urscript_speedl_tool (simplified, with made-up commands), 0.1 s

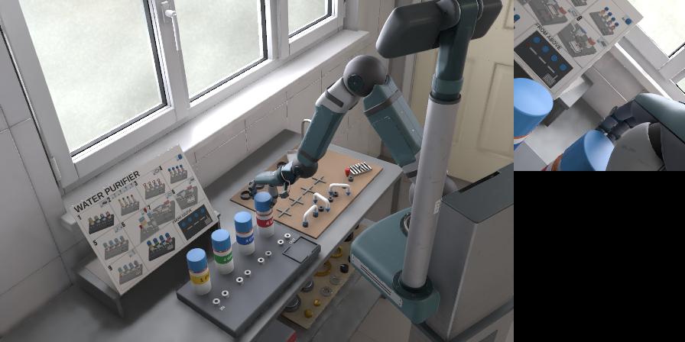R -42 990 1257, -15 98 12, -80 -20 57, 49, tips 14 15 124, 22 80 125, 4 79 125. Base. Camera 1166, -4 57 82, 100 6 0

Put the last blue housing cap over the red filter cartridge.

speedl(in_tool([-0.011, -0.001, 0.000, 0.00, -0.03, 0.02]), a=5)
rq_move(164)
set_thumb([0.000, 0.000, 0.000])
set_index([0.000, 0.000, 0.000])
set_middle([0.000, 0.000, 0.000])
set_base([0.000, 0.000, 0.00])
